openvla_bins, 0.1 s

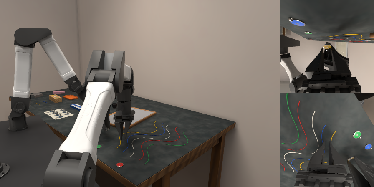R -68 177 814, 1 97 22, -99 -2 13, 12. L -146 144 862, 70 59 -40, 54 -7 84, 24. Camera 394, 1 -97 -23

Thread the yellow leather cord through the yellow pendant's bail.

127 130 130 130 128 129 41 128 128 128 128 128 128 74
